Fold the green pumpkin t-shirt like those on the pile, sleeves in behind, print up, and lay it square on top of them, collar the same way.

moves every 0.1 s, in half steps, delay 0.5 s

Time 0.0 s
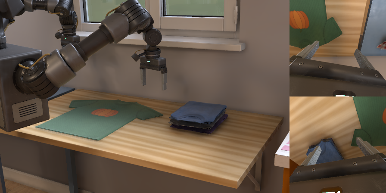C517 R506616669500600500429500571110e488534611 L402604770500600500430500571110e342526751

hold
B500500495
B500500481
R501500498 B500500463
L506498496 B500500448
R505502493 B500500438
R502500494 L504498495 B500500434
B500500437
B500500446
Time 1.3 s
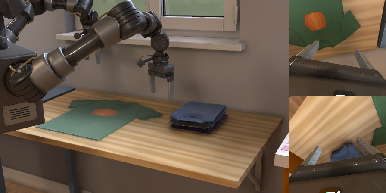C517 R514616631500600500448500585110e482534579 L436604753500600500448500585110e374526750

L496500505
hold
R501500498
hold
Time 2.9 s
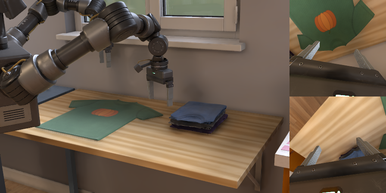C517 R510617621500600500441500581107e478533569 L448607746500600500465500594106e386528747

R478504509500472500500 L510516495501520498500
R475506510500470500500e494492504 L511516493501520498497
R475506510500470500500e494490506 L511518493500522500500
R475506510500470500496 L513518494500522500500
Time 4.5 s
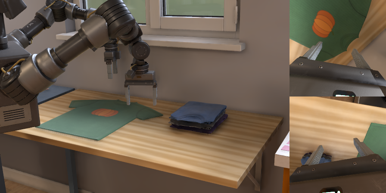C517 R492622629500600500401500511094e477530572 L457621741500600500521500598092e396535745

R471508511500462500500 L513516494500526500500
R471508509500462500500 L513516494500526500496
R471508509500462500500 L515514493501526498500e512514496
R471510511500462500496 L514516497501526498500e513520500
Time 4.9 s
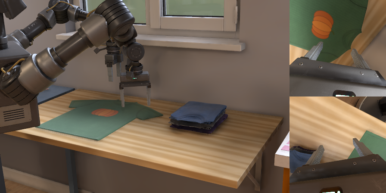C517 R486623631500600500401500487090e476529574 L460624740500600500538500592088e399538744

R469510510499462502500 L514516497500526500500e511518498
R471510511499464502500 L514514497500526500496
R471510509500462500500 L515514495500526500500
R471510509500462500496 L513514494500526500500
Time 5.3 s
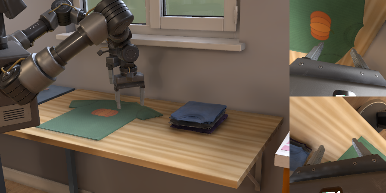C517 R480625633501600500408500462086e475528577 L462627739500600500554500584084e402540742

R469508508500462500500 L513514494500526500500
R469510510500462500500 L512512496500526500496e512518496
R471510511502462501500 L514512497500526500500
R471510509502462501496e493496519 L513512498500526500500
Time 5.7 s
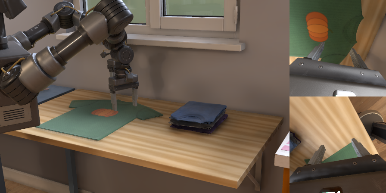C517 R475627635500600500420500440082e475528580 L465631738500600500568500573080e404543741

R469510508500462500500 L514512497500528500500
R470510506500462500500 L514512497501526498496
R469512508500462500500 L513512498501526498500e513514492
R471512509500464500496 L515512499500526500500e513520494
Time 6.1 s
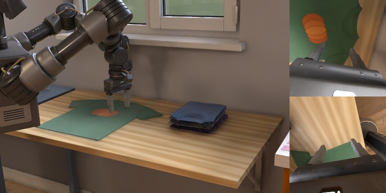C517 R469629637500600500439500421078e474529583 L468633737500600500580500560076e407546740

R472512507500464500500 L515512499500526500500
R472510507499464502500 L515512501500526500496
R472510507500464500500 L515510501500526500500
R472510507500464500496 L515508501500524500500e514518490
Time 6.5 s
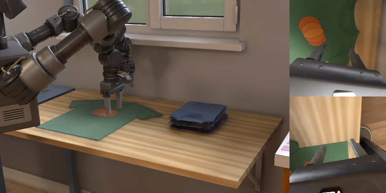C517 R463631639500600500461500408074e473528587 L470636737500600500589500545072e410548738

R472510507500464500500 L515510499500524500500e514520490
R472512507500464500500 L515510501500524500496
R472512507500464500500 L515510501500526500500
R473512505500466500496e492500523 L513508500501524498500
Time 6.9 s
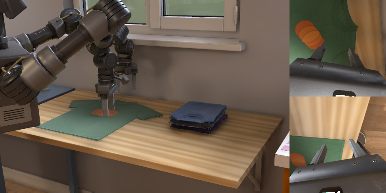C517 R457634641500600500488500401066e472528591 L474638737500600500597500526068e412550735

R473510505500466500500e490500522 L513508500501524498500
R475510506500468500500e493500521 L512508502500522500496e512518490
R473510505500466500500e494504521 L514508503500522500500e515522486
R475512504499468502496e495504519 L514508503500522500500e513520488
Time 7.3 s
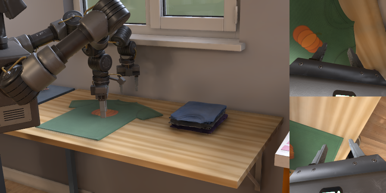C517 R452636642500600500510500400066e472529595 L476640737500600500599500511064e415553733

R475512504500468500500 L514508503500522500500
R477510505500470500500 L512508502500522500497
R477508505500470500500 L512506502500522500500
R478510503500470500497 L512504502503520499500
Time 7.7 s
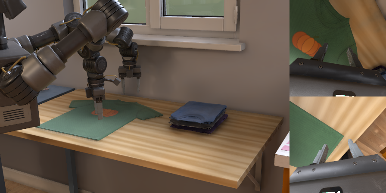C517 R447638643500600500532500405062e470529600 L479641737500600500600500496060e417556731

R478512503500472500500 L513504500501520498500e510514489
R478510503500472500500 L512504502500520500497
R477510505500472500500 L511506504500520500500
R480510503500474500497 L511506504500518500500
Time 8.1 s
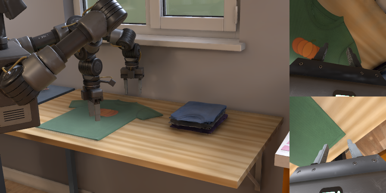C517 R443640644500600500551500414058e469530604 L481643738500600500598500481057e420559728

R480510501502476501500 L510504501500518500500
R480508501502476501500 L510502501500516500497
R482508502500476500500 L510502501500516500500
R482508502500478500500e489500519 L509504503500516500500
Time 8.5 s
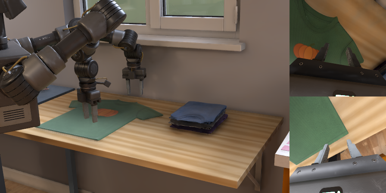C517 R438642645500600500567499426055e467532608 L484644738500600500595500467054e422561725

R484508503500478500500 L507504505500516500500e508514488
R484506503500480500497 L508504503501514498500
hold
R496502501
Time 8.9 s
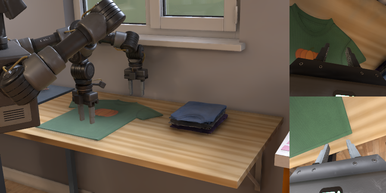C517 R435644645500600500578500438052e467533612 L486645738500600500590500457051e424563722

L500498500
hold
hold
hold
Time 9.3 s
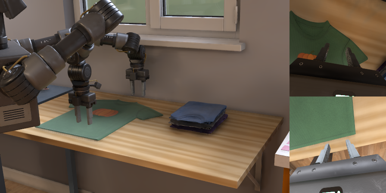C517 R432645646500600500586500448049e465533615 L487645739500600500586500449051e425565720

hold
R499506502 L500506500
R501512503 L499514502
R501520504500498500500 L499520504
R502522507 L498524506
R499526508 L499528504
R500528506 L497530503
R502530507 L497528503
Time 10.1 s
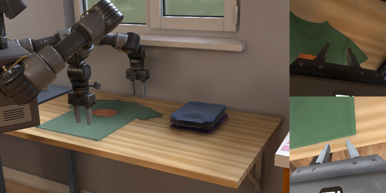C517 R432646646500600500585500448049e465535616 L487646739500600500586500449051e425566720

R502530507 L497528503
R501528509 L499528504
R500526506 L499526504
R502522507 L499522504e502528494
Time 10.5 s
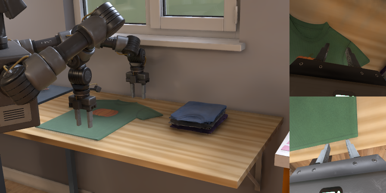C517 R432651647500600500586500449049e466539619 L487651740500600500586500449051e425569721

R501518504 L499518502
L499510502
hold
hold
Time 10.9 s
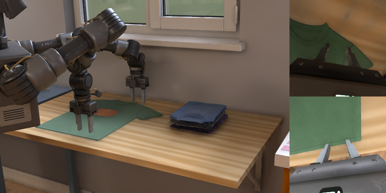C517 R432656649500600500586500449049e467544621 L487656740500600500586500449051e425572722

hold
hold
R500502500 L500502500
L500504500
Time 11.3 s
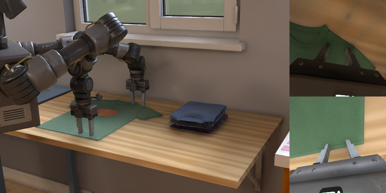C517 R432659650500600500586500449049e467547623 L486660741500600500586500449051e425576722

R500504500 L500506500
R500504500 L501506498
R500506500 L501506498
R500506500 L500508500500500500497
R500506500 L500508500500500500508
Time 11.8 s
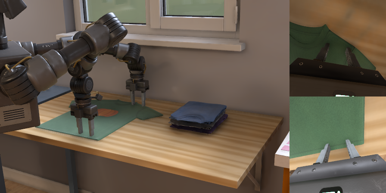C517 R432660650500600500586500449049e467547623 L486660741500600500586500449051e425576722

R500506500 L500508500
R500506500
R500506500
L500508500499500502510
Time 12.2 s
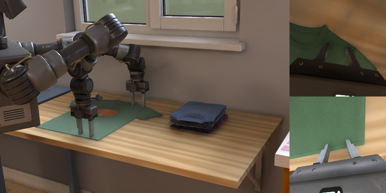C517 R432661650500600500586500449049e468548623 L486661741500600500586500449051e426577721

hold
L500508500500502500490
hold
R500504500 L500508500500500500500
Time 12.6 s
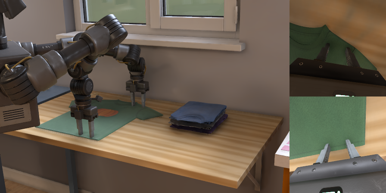C517 R432661650500600500586500449049e468548623 L486661741500600500586500449049e426577721

hold
L500508500
hold
hold
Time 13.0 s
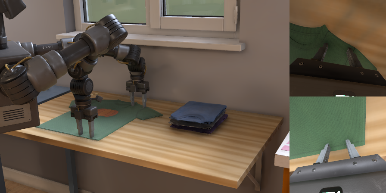C517 R432661650500600500586500449049e468548623 L486661741500600500586500448055e426577721

R500504500499500502494 L500508500500500500494
hold
R500506500
hold
R500504500500500500495 L500508500499500502495
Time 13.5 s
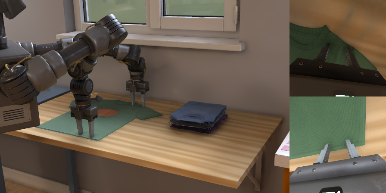C517 R432661650500600500586500449049e468548623 L486661741500600500586500449049e426577721

hold
hold
hold
R501506498498500499495 L500508500500500500495
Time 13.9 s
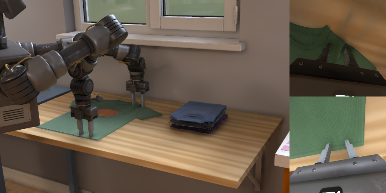C517 R432661650500600500586500449043e468549623 L486661741500600500586500449043e426577721

hold
hold
R502504501
R503504499500500500494 L500508500500500500495
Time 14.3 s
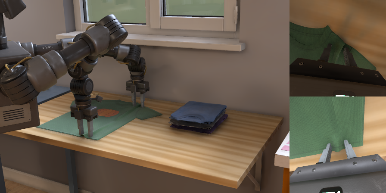C517 R432661650500600500586500449039e468549623 L486661741500600500586500449038e426578720

hold
hold
R500506500
R500506500499502502496 L497508501499500502494
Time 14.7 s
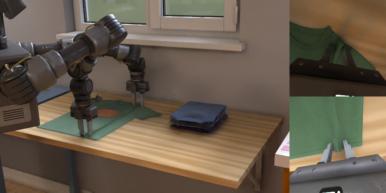C517 R432661650500600500586500449034e468548623 L486661741500600500586500449033e426578720

hold
R503504499 L500510500
hold
R501506498500500500494 L500508500500502500496
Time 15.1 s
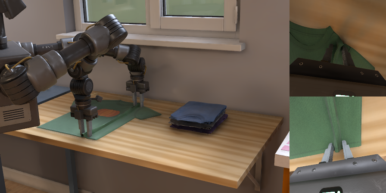C517 R432661650500600500586500449028e468548623 L487661741500600500586500449029e426577721

hold
R500504500 L499508502500500500500
hold
R502504501498500499495 L499510502500500500494
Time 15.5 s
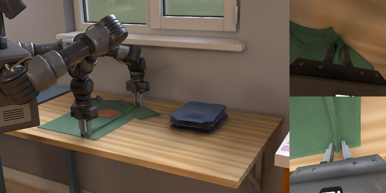C517 R432661650500600500586500448024e468549623 L486661741500600500586500449023e426578720

L499508502
R502506501
L500508500
R500504500500500500496 L500508500499500502496
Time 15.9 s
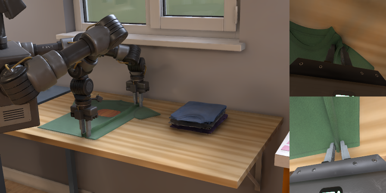C517 R432661650500600500586500448018e468549623 L486661741500600500586500449019e426577721

hold
hold
L500510500500500500500
R503506499500500500497 L500508500500500500497
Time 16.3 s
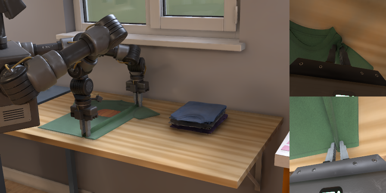C517 R432661650500600500586500448013e468549623 L486661741500600500586500449013e426577721

hold
R503504499500500500503 L499508502500500500503
hold
R502506501500500500495 L497510501500500500495
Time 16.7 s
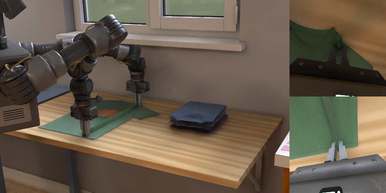C517 R432661650500600500586500448009e468549623 L486661741500600500586500449009e426578720

hold
R502504501 L499508502
hold
hold
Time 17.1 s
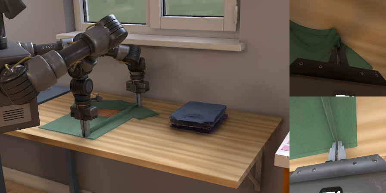C517 R432661650500600500586500448006e468549623 L487661741500600500586500449006e426577721

hold
hold
hold
hold
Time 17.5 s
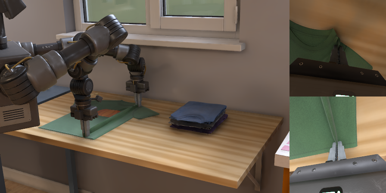C517 R432661650500600500586500448004e468549623 L486661741501600500586500449003e426577721

hold
R500502500 L499506502
R498500499 L497504503
R498496499500498500500 L494498504
R497492501 L494494504500498500500
R496486501 L492488506
R496484501 L492484504
R496482501498498499500 L490480503500498500500
R496480501 L489480502
R496478501500496500500 L487478506500498500500
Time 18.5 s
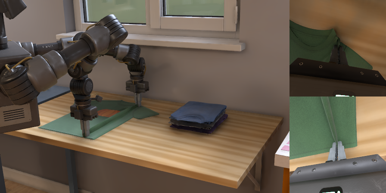C517 R432660650500600501586500449004e468548623 L486661741500600500586500449003e425576723

R494476498 L485476505500496500500
R494474498500496500500 L483474505
R496472499 L482472504500496500500
R494470498500496500500 L479470505499496502500
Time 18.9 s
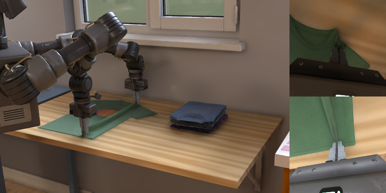C517 R431657650500600500586500450004e466545622 L484658742500600500587500450003e423572726

R494468498500494500500 L478468507499494502500
R495466496499494502500 L476466506500494500500
R497466497499494502500 L474464508500494500500
R495464496498492499500e489464483 L472462507498494499500
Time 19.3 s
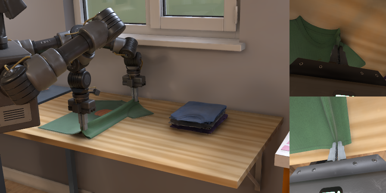C517 R430652650500600500588500452004e465541621 L482653743500600500587500452003e420567730

R496462494498490499500e485462482 L468460506498492499500
R494456492500490500500 L461458507500490500500
R497456490500490500500 L457454506500488500500
R498454489500486500500 L454454505499486502500
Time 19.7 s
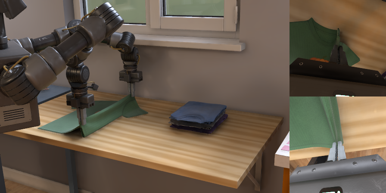C517 R429646649500600500589500455004e465535617 L477647744500600500589500455003e416561735

R498452487500484500500 L449452505500486500500e450456533
R499450485500484500500 L443450505500484500500e444448531
R500450483498482499500 L437448503500482500500e440450532
R502448482498480499500 L434446500499480502500e436454530
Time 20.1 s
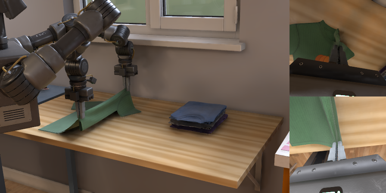C517 R428638648500600500592500460004e462528613 L471639746500600500592500460003e409554742

R504446482500480500500 L430448498499480502500e434450523
R507446481500480500500 L429446496499478502500e431452522
R509446482500478500500 L427446495499478502500e428450517
R509448482500476500500 L429446491499478502500e430450511
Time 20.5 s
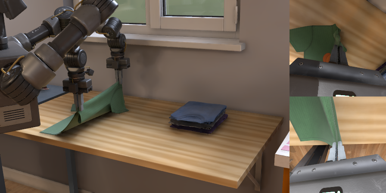C517 R428629646500600500595500469004e460521605 L460629747501600500595500469003e398545749

R509448482500478500500 L427448491499478502500e430456511
R511450483500478500500 L429448485500476500500e429460508
R512452483498478499500 L433450485498478499500e432458501
R514452486498478499500 L437452481499478502500e436460496
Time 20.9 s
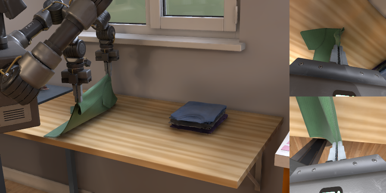C517 R429618642500600500599500483004e458514595 L447619747500600500599500483003e385536754

R514454486500480500500 L439454480499480502500e443470499
R514456484500480500500 L442456477499480502500e446472497
R514458484500480500500 L444456478499480502500e443464488
R514460486500480500500 L445458476499480502500e444466484
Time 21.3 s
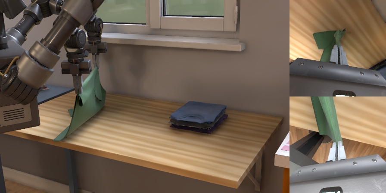C517 R432607638500600500600500500004e456509585 L431608745501600500600499500003e370527756

R513460488500482500500 L446458474500480500500e446474489
R513460488498482499500 L446460472500482500500e449482494
R512462490498482499500 L448462473499482502500e451484493
R512466491500482500500 L451464472499482502500
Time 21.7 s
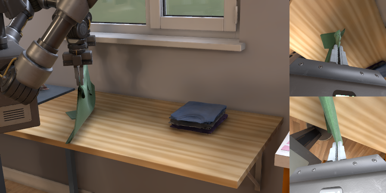C517 R434599636500600500599500512004e454506577 L421600741500600500599500511003e359521755

R512466490500482500500 L451464470499482502500
R512466490500482500500 L452466468499482502500
R510468489500482500500 L453468466497482501500
R511468493500484500500 L455468467498484499500
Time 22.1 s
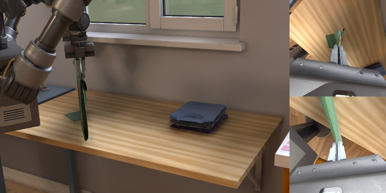C517 R436591633500600500597500524004e451504571 L410592736501600501597499524003e348516754

R509470493500484500500 L458470470500484500500
R509472493500484500500 L460472469500484500500e464486483
R509474493498484499500 L461474467499484502500
R509476493498486499500 L463474466499486502500
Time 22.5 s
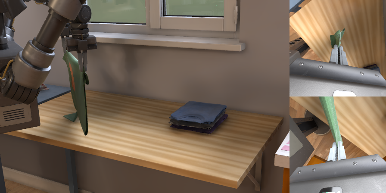C517 R439585631500600500593500536004e449502566 L401585731500600500593500536003e340514752

R508476494500486500500 L464476470499486502500
R508480496500488500500 L468478471499488502500
R508480496500488500500 L470480472500488500500
R506482496500488500500e497498497 L474482472500488500500
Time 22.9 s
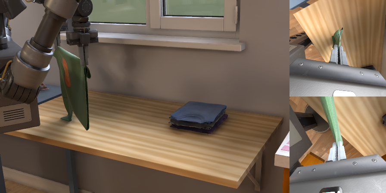C517 R441579630500600500589500545004e446501563 L392580725501600500589499545003e332512750

R506484496500488500500e503502497 L475482474498488499500
R506486496500490500500e503500499 L476484477497490501500e489500500
R506486496500492500500 L480486478499492502500e497504503
R505488498501492498500 L483490481500492500500e501502504
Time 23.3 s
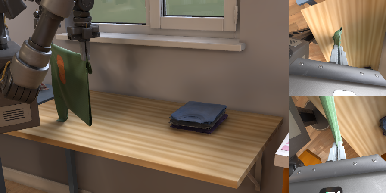C517 R442574629500600500584500554004e444500562 L385575718500600500584500554003e327511747

R503490497500492500500 L485490482500494500500e497502501
R503492497500494500500 L486490485500494500500e497500501
R503494499500496500500 L490494488
L494496494
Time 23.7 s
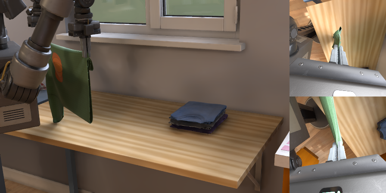C517 R443571628500600500581500559004e444500561 L380572714500600500581500559003e324511747

R500498500
hold
hold
hold
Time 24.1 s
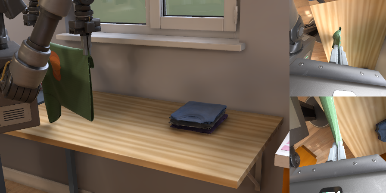C517 R444569628500600500578500563004e443499560 L377570711500600500578499563003e324511747

hold
hold
hold
L500500500500498500500
